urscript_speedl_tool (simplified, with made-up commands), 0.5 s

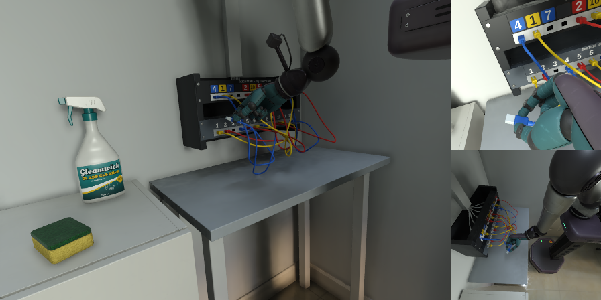R 26 47 641, -78 62 -5, -11 -5 99, 1, tips 16 36 124, 18 59 125, 7 45 62, -10 43 56, -22 42 51. Base. Camera 1031, -2 20 98, 100 8 0

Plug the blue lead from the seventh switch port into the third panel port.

speedl(in_tool([0.055, 0.106, -0.095, -0.84, -0.05, 0.58]), a=5)
rq_move(255)
set_thumb([0.000, 0.000, 0.000])
set_index([0.000, 0.000, 0.000])
set_middle([0.000, 0.000, 0.000])
set_ring([0.000, 0.000, 0.000])
set_little([0.000, 0.000, 0.000])
set_base([0.000, 0.000, 0.000])
